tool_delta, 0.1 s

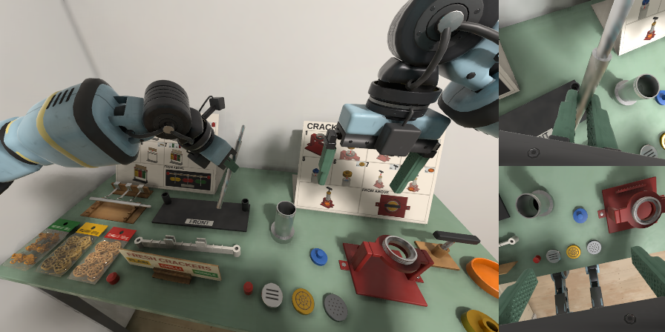R 187 198 231, 0 100 0, 99 0 -17, 110. L -48 267 371, 40 82 41, 70 1 -71, 13. Base. Camera 493, 0 59 81, 100 0 0

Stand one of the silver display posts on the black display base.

R500500500 L502499505500504500487 B500500500
